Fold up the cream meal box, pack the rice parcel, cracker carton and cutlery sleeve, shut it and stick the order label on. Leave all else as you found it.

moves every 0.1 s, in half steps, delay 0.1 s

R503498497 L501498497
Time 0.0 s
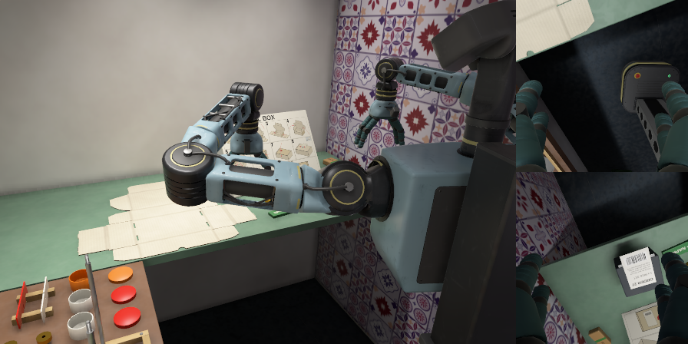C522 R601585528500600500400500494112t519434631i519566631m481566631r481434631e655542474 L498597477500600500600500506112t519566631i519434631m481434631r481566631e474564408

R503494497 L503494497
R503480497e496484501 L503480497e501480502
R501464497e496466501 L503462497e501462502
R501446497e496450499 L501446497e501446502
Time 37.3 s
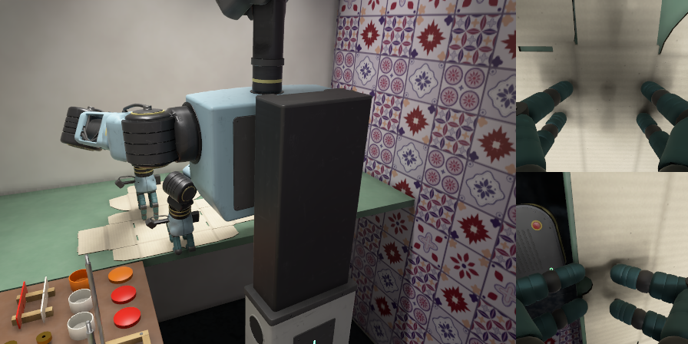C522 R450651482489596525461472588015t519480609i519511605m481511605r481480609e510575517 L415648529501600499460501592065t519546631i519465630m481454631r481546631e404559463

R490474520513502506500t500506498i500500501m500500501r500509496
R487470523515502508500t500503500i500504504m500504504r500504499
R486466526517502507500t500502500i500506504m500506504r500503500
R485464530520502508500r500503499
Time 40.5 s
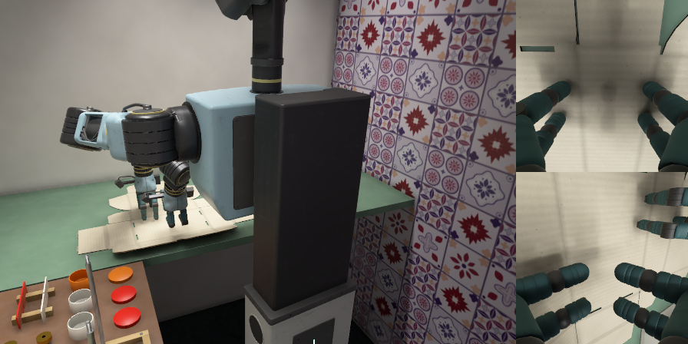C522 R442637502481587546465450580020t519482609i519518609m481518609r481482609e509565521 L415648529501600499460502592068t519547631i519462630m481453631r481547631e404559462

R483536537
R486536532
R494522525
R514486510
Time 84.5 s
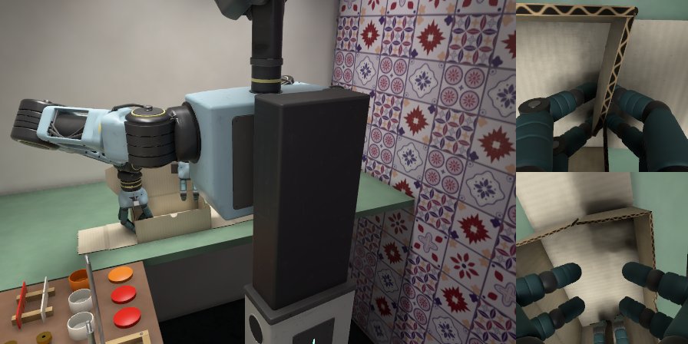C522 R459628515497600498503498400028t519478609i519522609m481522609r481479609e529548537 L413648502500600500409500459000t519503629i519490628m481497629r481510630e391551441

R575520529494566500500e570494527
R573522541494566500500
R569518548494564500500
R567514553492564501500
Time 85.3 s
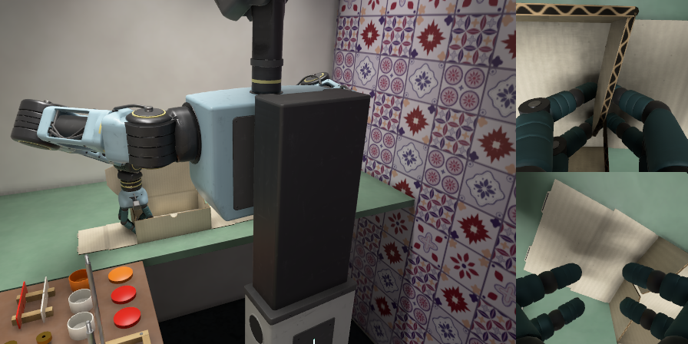C522 R483634530492600494433490427032t519476609i519524609m481524609r481476609e558548544 L413648502499600500409500459000t519504629i519490628m481497629r481510630e391552441

R572536539496560501500
R567536534496554501500
R543546521497536499500
R518554509
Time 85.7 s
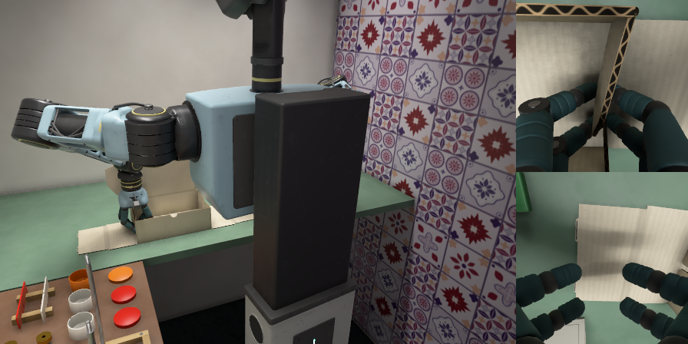C522 R496641537488599495411487456032t519476609i519524609m481524609r481476609e570551543 L413648502499600500409500459000t519504629i519490628m481497629r481510630e391551442

R503542501
hold
hold
hold
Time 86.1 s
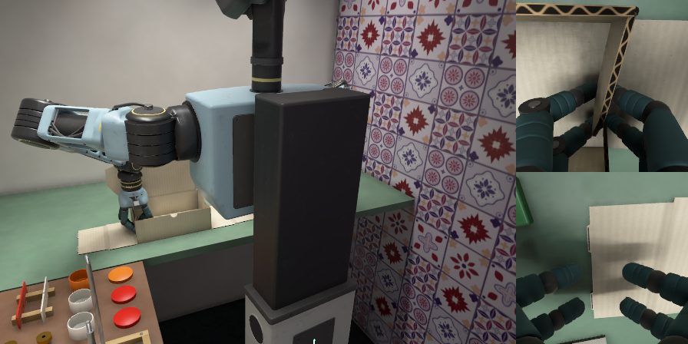C522 R497647538489599495409488460032t519476609i519524609m481524609r481476609e569554543 L413648502499600500409500459000t519504629i519490628m481497629r481510630e391551442

hold
hold
R496500499
hold
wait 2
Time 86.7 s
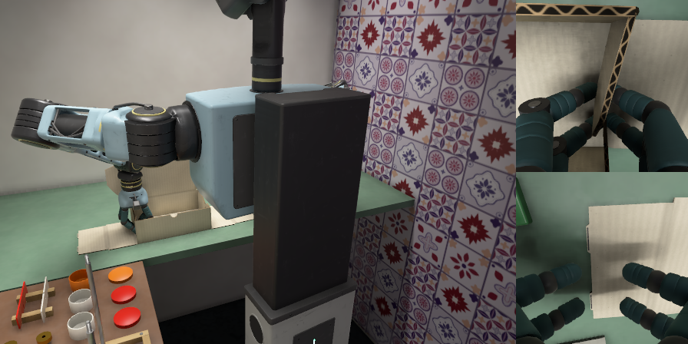C522 R497647538489599495409488459032t519476609i519524609m481524609r481476609e568554543 L413648502499600500409500459000t519504629i519490628m481497629r481510630e391551442

R494516496
R492532494500502500500
R492536494
R494526496
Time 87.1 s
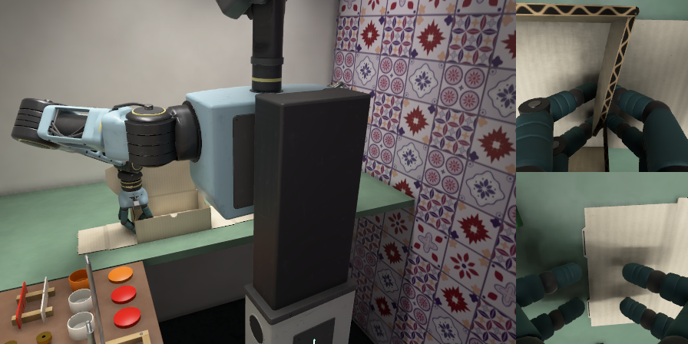C522 R496651537489599495409488460032t519476609i519524609m481524609r481476609e566556543 L413648502499600500409500459000t519504629i519490628m481497629r481510630e391551442

R494514496
R492506496
R485502494
R480502492e482500502
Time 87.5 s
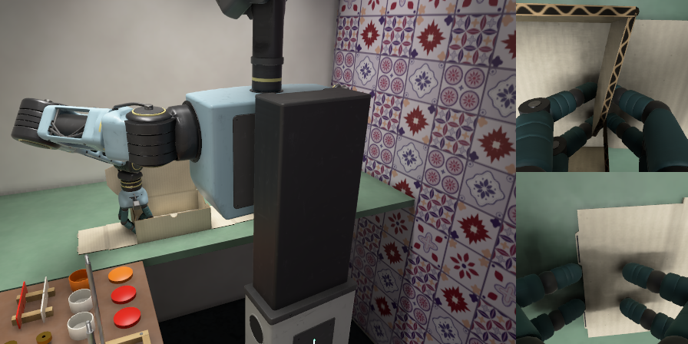C522 R495653537489599495409488460032t519476609i519524609m481524609r481476609e565557543 L413648502499600500409500459000t519504629i519490628m481497629r481510630e391551442

R483498493r500499501e482496502
R487492494
R490490495499500503500
R492484494499500504500i500497499m500497499r500504499
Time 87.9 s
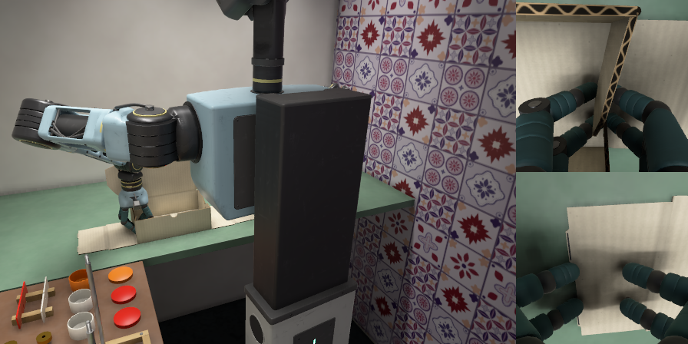C522 R493652536489599495409488460034t519474610i519524609m481524609r481474610e563556543 L413648502499600500409499459000t519504629i519490628m481497628r481510630e391551442

R492476496497500510500t500505497i500493497m500493497r500509495
R490468495493500517500t500509495i500488494m500489494r500514492
R485462492489500525500t500511494i500488493m500488493r500517490
R480456490487500530500t500507497i500495497m500495497r500512494
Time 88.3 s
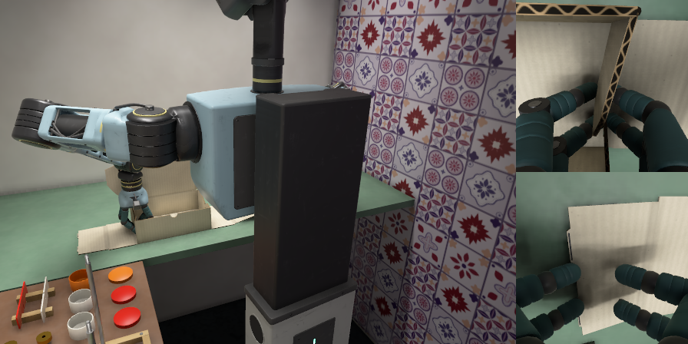C522 R493647536480598492410478461020t519478608i519514604m481514604r481478608e570555542 L413648502499600500409499459000t519504629i519490628m481497628r481511630e391551441

R472456486485498530500i500500501m500500501r500508497
R468458486485498530500t500500501i500506505m500505505r500503500
R467462484485500530500i500505504m500505504
R468470486489500529500i500504503m500504503
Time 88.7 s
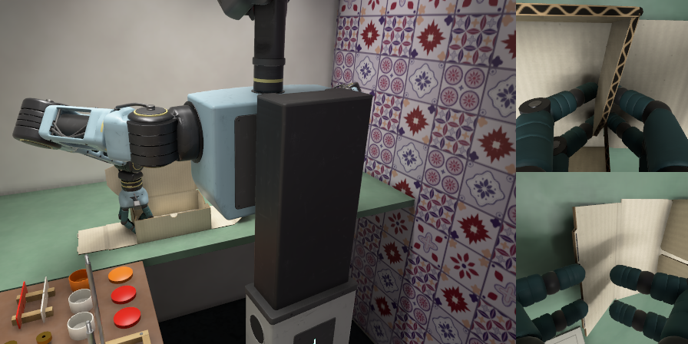C522 R489638534463591483416459463021t519479607i519516607m481516606r481480607e578555541 L413648502499600500409499459000t519504629i519490628m481497629r481511630e391552442

R477482489492500520500t500499501i500505502m500506502r500499501
Rt500498501i500505501
Rt500497502i500506501m500506501r500495502
Rt500497502m500504501
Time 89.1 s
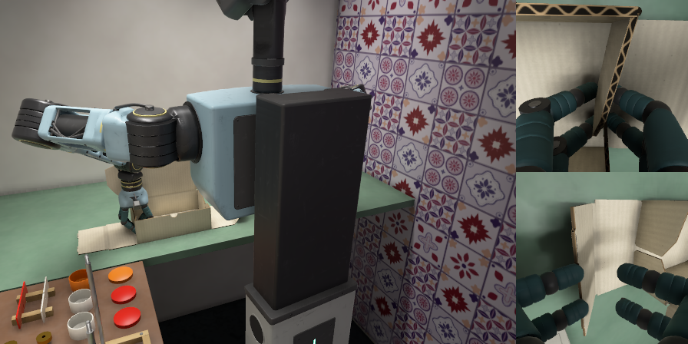C522 R487635533455587480420451465028t519477608i519521608m481521608r481479608e580556540 L413648502499600500409499459000t519504629i519490628m481497629r481510630e391552442

Rr500496502
Rt500498502r500496501
R495500497r500497501
R507486502t500499502r500497501
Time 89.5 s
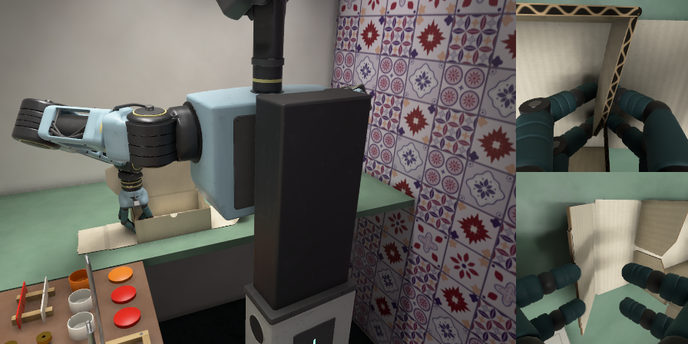C522 R487635533455587480420451465032t519475609i519524609m481524609r481476609e580555540 L413648502499600500409499459000t519504629i519490628m481497629r481511630e391552442

R522478509501500497500
R539504516504500492500r500500501e525490492
R550544523506500487500t500501499r500501500e513498496
R542576519506500485500
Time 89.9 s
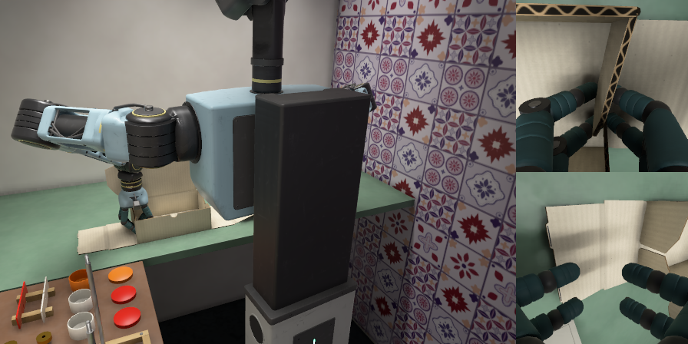C522 R494638536459590482418456464033t519475610i519524609m481524609r481475610e584554538 L413648502499600500409499459000t519504629i519490628m481497629r481510630e391552441

R528582514506500487500t500501499
R510568503503500490500
R497548497
R482524491
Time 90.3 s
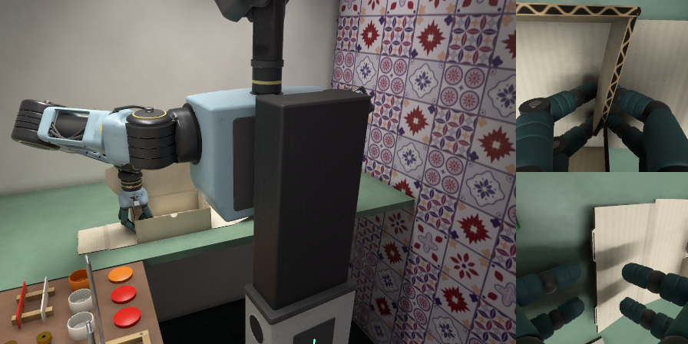C522 R497649537464592483416460463032t519476609i519524609m481524609r481476609e581558539 L413648502499600500409499459000t519504629i519490628m481497629r481510630e391552441

R470510487
R465498484
R465494484
R475494489
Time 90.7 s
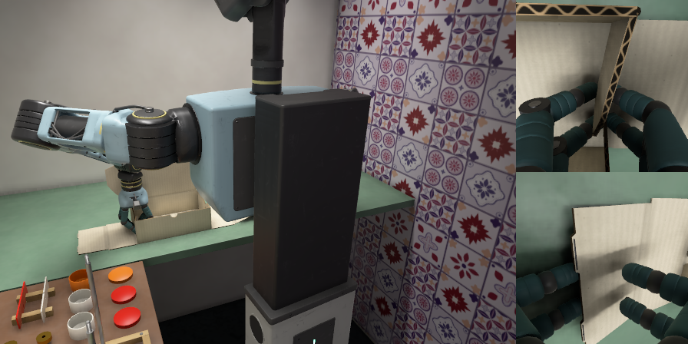C522 R491650535464592484416461463032t519476609i519524609m481524609r481476609e576559541 L413648502499600500409499459000t519504629i519490628m481497629r481510630e391552441

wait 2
R497500499
hold
R497498499t500505500i500495501m500495500r500505500
R499492498501500502500
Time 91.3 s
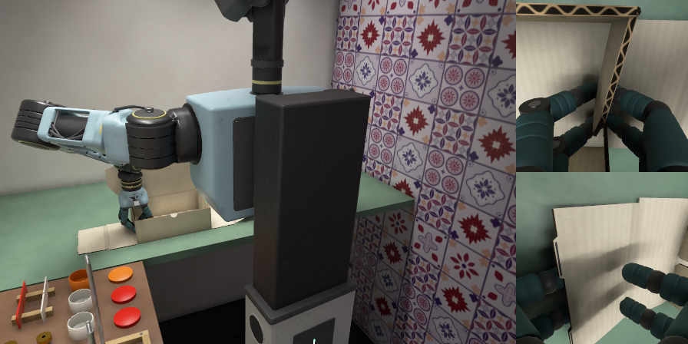C522 R490649535464592484416460463032t519476609i519524609m481524609r481476609e575559541 L413648502499600500409499459000t519504629i519490628m481497629r481510630e391552441

R497484499499500504500t500505500i500495500m500495500r500505500
R495480497t500505500i500495500m500495500r500505500
R493480498497500503500t500505500i500495500m500495500r500505500
R492482496499500503500t500505500i500495500m500495500r500505500
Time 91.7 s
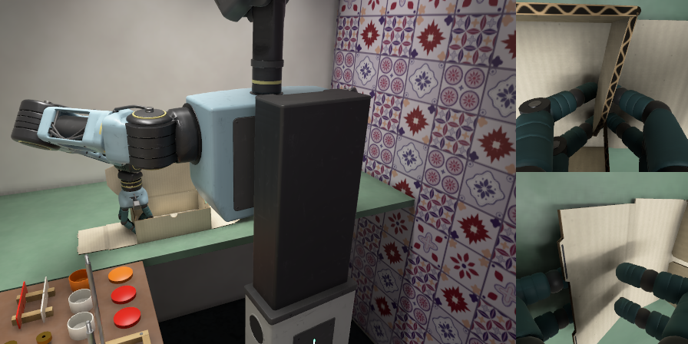C522 R490647534462591483417459463019t519482609i519517609m481517609r481482609e577558541 L413648502499600500409499459000t519504629i519490628m481497629r481510630e391552441

R490484497t500500499i500495500m500495500r500505500
R492488496i500495500m500495500r500505500
R492490496t500498500i500495500m500495500r500500499
R492492496499500498500i500495500m500495500r500499499
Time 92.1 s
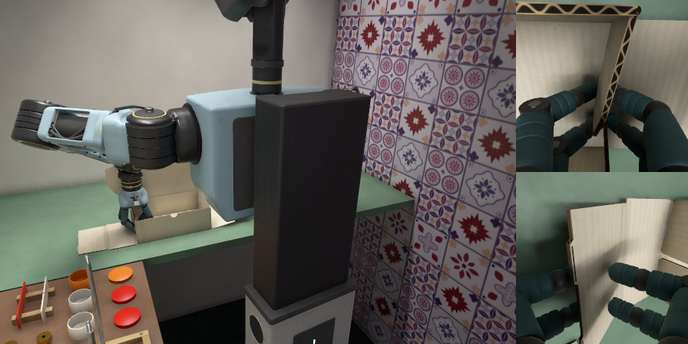C522 R489644534461591483417458463011t519483609i519511609m481511609r481486610e577558541 L413648502499600500409499459000t520504629i519490628m481497629r481510630e391552441

R493492498501500496500i500495500m500495500
R493492498503500495500i500495500m500495500
R496492499503500495500t500502499i500498498m500498499r500504498
R495490497504500492500t500506496i500494494m500495495r500509494
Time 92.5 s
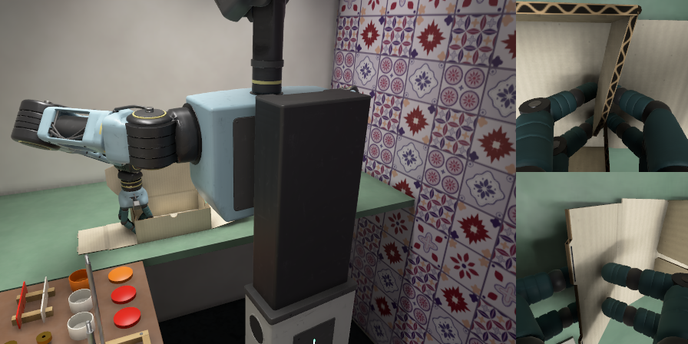C522 R488642534463591484416460463007t519483609i519506609m481506609r481484610e576557541 L413648502499600500409499459000t520504629i519490628m481497629r481510630e391552441

R492484496505500490500t500509494i500491491m500491491r500514490e477484506
R485472492508500485500t500508494i500491491m500491491r500513490e467470509
R477462489510500480500t500505496i500491492r500511491
R465450484511500475500t500504498r500510493
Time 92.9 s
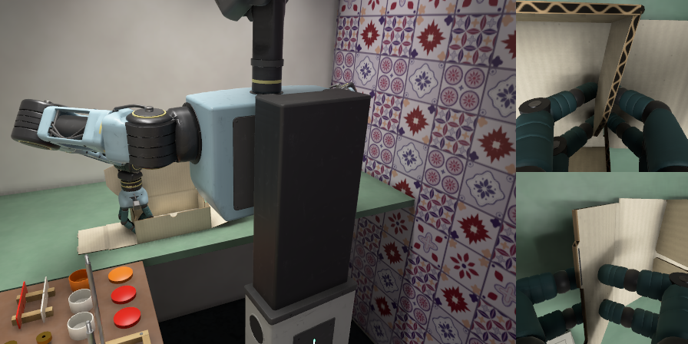C522 R486639533469594487414467462000t519489606i519504606m481504606r481489607e570552542 L413648502500600500409500459000t519504629i519490628m481497629r481510630e391552441

R453444480512500473500t500503498i500491493
R441442476512500473500
R433446470513498470500m500492494
R423456467514498472500
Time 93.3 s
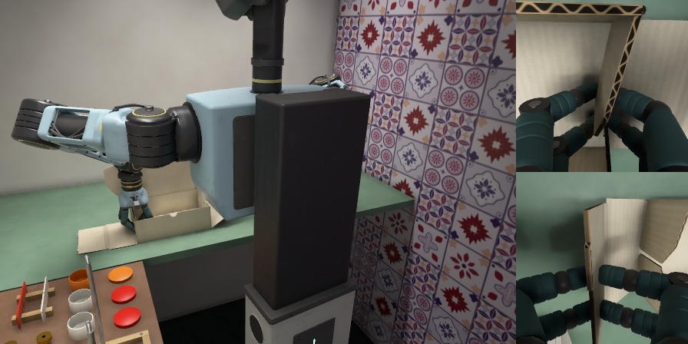C522 R477628529488599495409487461000t519489605i519503606m481503606r481490606e554546543 L413648502499600500409499459000t519504629i519490628m481497629r481510630e391552442

R416466463512498473500e368478473
R411480461509500478500e373486463
R415490461507500483500
R440496474506498492500i500492492m500492492
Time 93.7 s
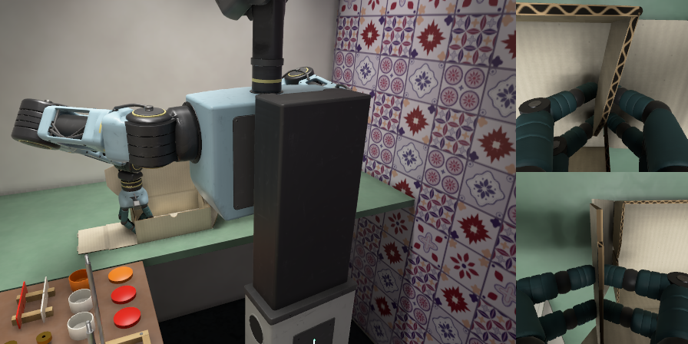C522 R464624523502600500408502460000t519489605i519503607m481504607r481490606e531543537 L413648502499600500409499459000t520504629i519490628m481497629r481510630e391552442

Rt500502499i500491491
Rm500491491
Ri500491490m500491490
hold
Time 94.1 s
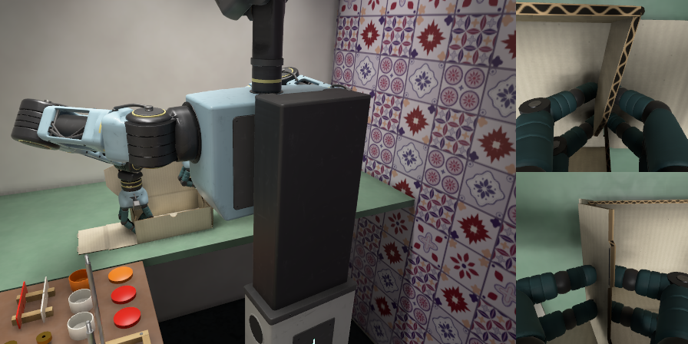C522 R459623521505600502408505460000t519489605i519504607m481504608r481489606e527544536 L413648502499600500409499459000t520504629i519490628m481497629r481510630e391552442

R495502497i500493493m500493493r500507496
R488498496497500505500t500501500i500497498m500497498r500503499
R482494491494500513500t500499500i500501500m500501500r500499500
R480496492489500523500t500497500i500503499m500503499r500497500
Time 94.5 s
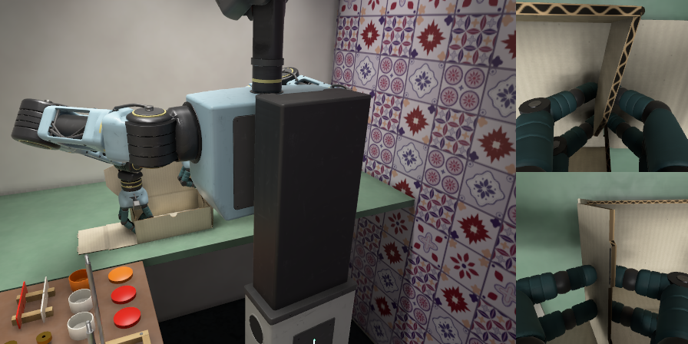C522 R458623521503600502408504460000t519488606i519505609m481505609r481488606e527544536 L413648502499600500409499459000t519504629i519490628m481497629r481510630e391552441

R480502492485498530500t500495500i500505499m500505499r500495500
R483506493482498536500t500488503i500519499m500519499r500488502
R483506493484500539500t500486503i500520499m500519499r500487502
R485506492482500540500t500493502i500513501m500513501r500487503
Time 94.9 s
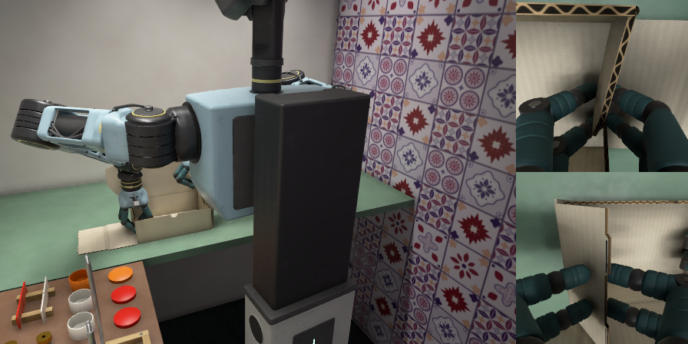C522 R454623519485599493410483460021t519479608i519516608m481516609r481480608e535547540 L413648502499600500409500459000t520504629i519490628m481497629r481510630e391552441

R485504494482500540500t500499500r500491502
R485504494482500540500t500501500i500500501m500501501r500496501e558530514
R487504494483500537500
R487504494484500535500
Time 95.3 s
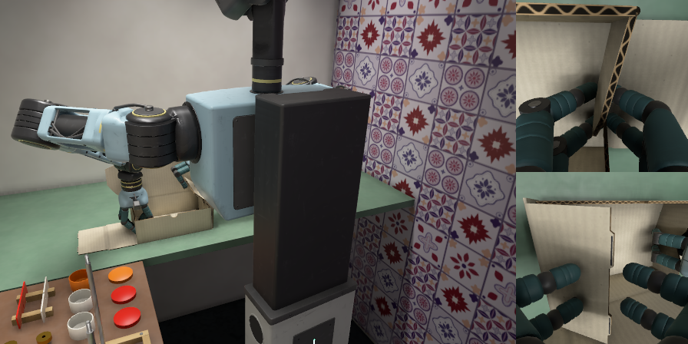C522 R452623518461590483417457464033t519476609i519524609m481525609r481475610e545552542 L413648502499600500409499459000t520504629i519490628m481497629r481510630e391551442

R490504495485500530500
R490504497489500525500
R496506499491500518500
R506510504r500496501
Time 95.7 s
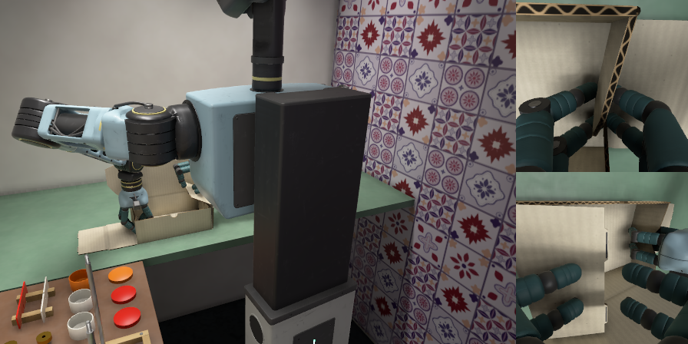C522 R450623517445580477426441468032t519476609i519524609m481524609r481475609e552557543 L413648502499600500409499459000t520504629i519490628m481497629r481510630e391551442

R520514508
R530518513
R535520516r500496502
R537516517501500496500
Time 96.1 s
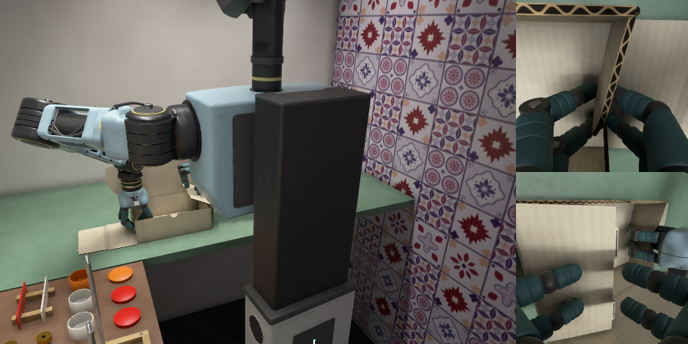C522 R453625518443578475428438468032t519476609i519524609m481524609r481475609e557559543 L413648502499600500409500459000t520504629i519490628m481497629r481510630e391551442

R539512516504500492500
R540510518505500490500
R540512518504500488500r500500499e522488501
R535522516504498488500r500502499e515492501
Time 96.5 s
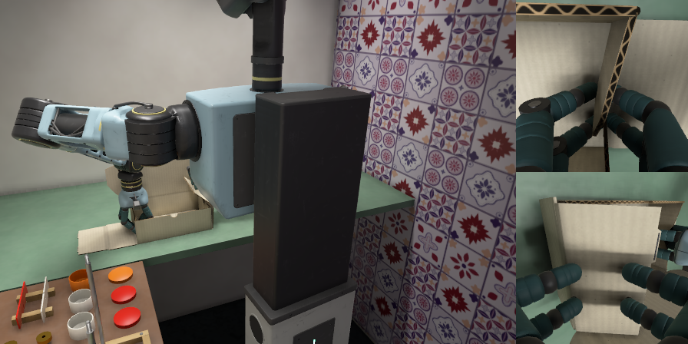C522 R461627522446581477426442467032t519476609i519524609m481524609r481474611e563558543 L413648502499600500409499459000t520504629i519490628m481497629r481510630e391551442

R525532513504500488500e504500501
R508540506506500485500e479504501
R493542498508500480500r500501499e454504501
R480538490510500473500e430496500 L501524491
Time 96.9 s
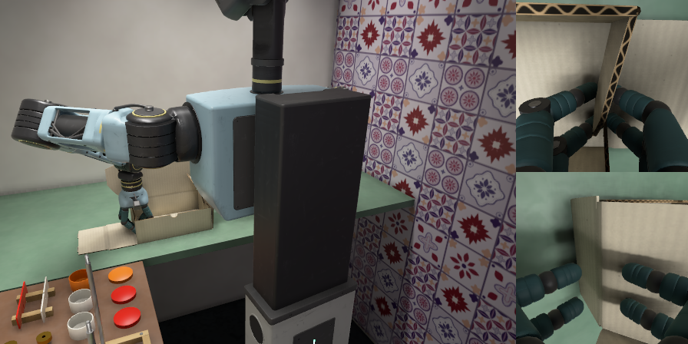C522 R465632524453586480422448466031t519476609i519523609m481524608r481475610e561558543 L413648502499600500409499459000t520504629i519490628m481497629r481510630e391552442

R472534486514500466500i500501501m500500501e406488496 L499520492
R472536486519500456500e391488489 L499516492
R477536489523500450500e378490478 L499510492
R485540492523500450500i500501502m500500502 L499506492
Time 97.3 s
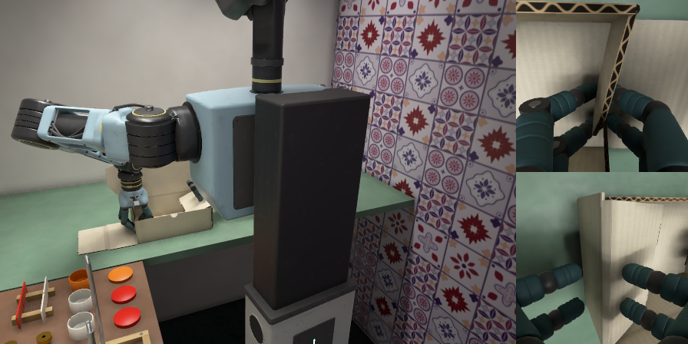C522 R462638522473595487413470462032t519476609i519524608m481524608r481476609e543556542 L413648502500600500409500459000t520504630i519490628m481497629r481510630e391551441

R492540494521500457500 L499502492t498494496
R499538496517500469500i500500501 L499502492t497492494
R501534497511500482500
R504530499506500492500 L503502497i500515492
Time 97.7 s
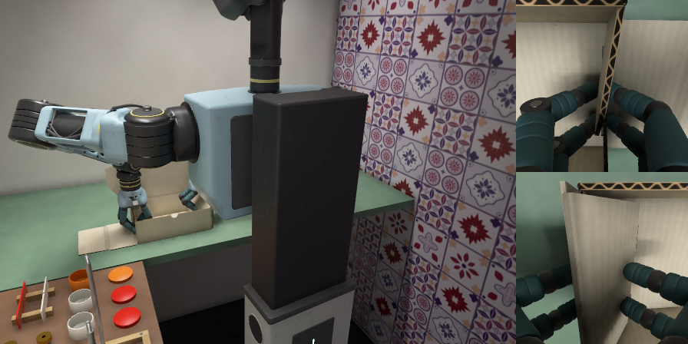C522 R460646522497600498409497460033t519476609i519525610m481524610r481476609e529558537 L412648501500600500409500459000t518505629i519491627m481496629r481510631e390551440

R504528499 Lt499492495m500515492
hold
R502510499m500499500
R502502499500500500500i500499499
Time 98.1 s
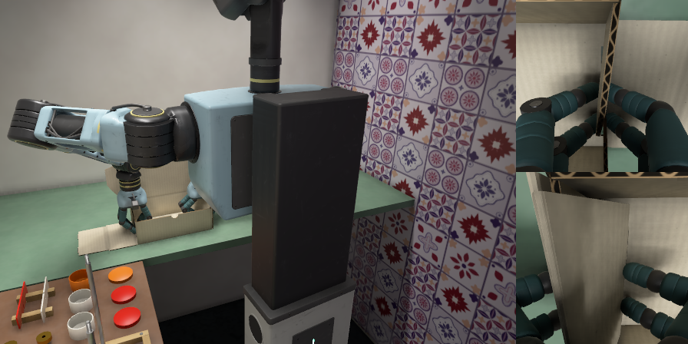C522 R460650522500600500409500460033t519476609i519525610m481524610r481476609e528560536 L413647501500600500409500459000t518506628i519492627m481496629r481510631e390551440

Rm500499499
hold
hold
hold
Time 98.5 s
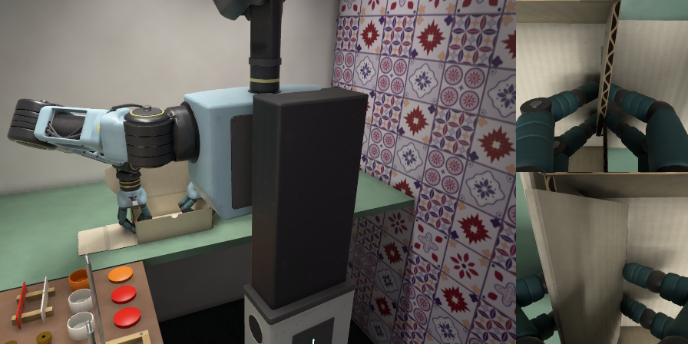C522 R460650522500600500409500459032t519476609i519524609m481524609r481476609e527560536 L413647501500600500409500459000t518506628i519492627m481496629r481510631e390551440

R506502500
R508502499
hold
hold
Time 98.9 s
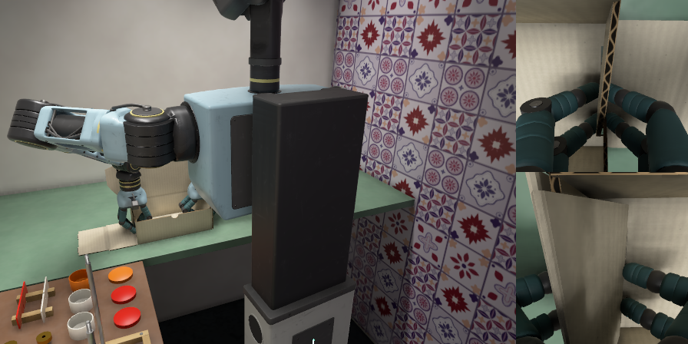C522 R461650522500600500409500460032t519476609i519524609m481524609r481476609e528560536 L413647501500600500409500459000t518506628i519492627m481496629r481510631e390551440

hold
R504500501t500505500r500505500
hold
R507500502t500505500r500505500
R507500502r500505500
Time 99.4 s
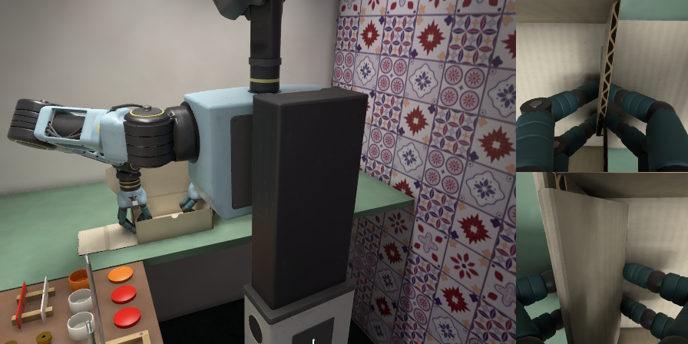C522 R461650522500600500409500460028t519480609i519524609m481524609r481480609e528560536 L413647501500600500409500459000t518506628i519492627m481496629r481510631e390551440

R507500502t500499500r500505500
R507500502r500505500
R507498502t500503498i500496498m500496498r500503498
R507498502t500509495i500487493m500487493r500510493
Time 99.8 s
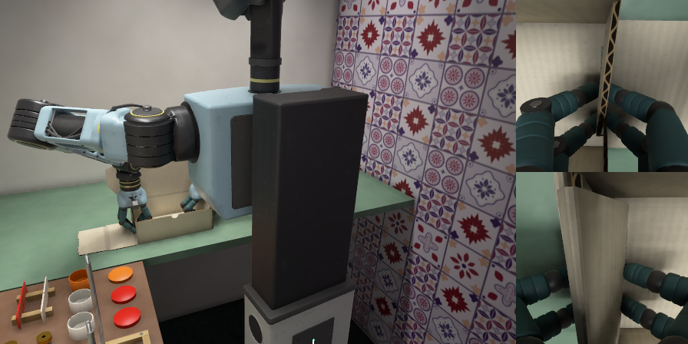C522 R462650522500600500409500460028t519480609i519524609m481524609r481484609e529560536 L413647501500600500409500459000t518506628i519492627m481496629r481510631e390551440

R509498501t500513491i500480487m500480487r500515487
R509500501t500511492i500481486m500481486r500516486
Rt500508494i500486490m500486490r500514489
R506498500t500506495i500491494m500491493r500512491
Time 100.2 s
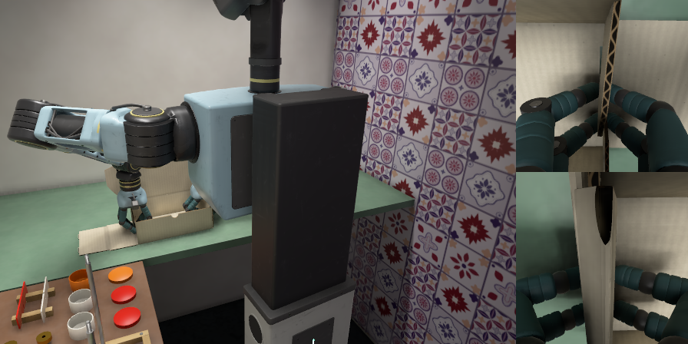C522 R463650523500600500408500460008t519489605i519514605m481514605r481490605e530560537 L413647501500600500409500459000t518506628i519492627m481496629r481510631e390551440

R504498501m500492494
Rr500510492
hold
R502498499t500503496
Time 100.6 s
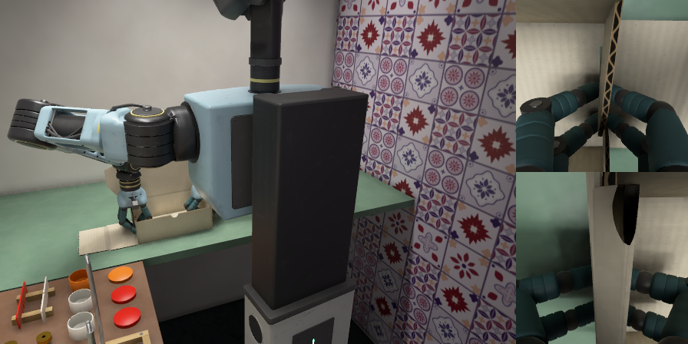C522 R464650523500600500408500460006t519491605i519513605m481513605r481492604e530560537 L413647501500600500409500459000t518506628i519492627m481496629r481510631e390551440

Rr500508493
Rm500492494
Rr500508494
hold
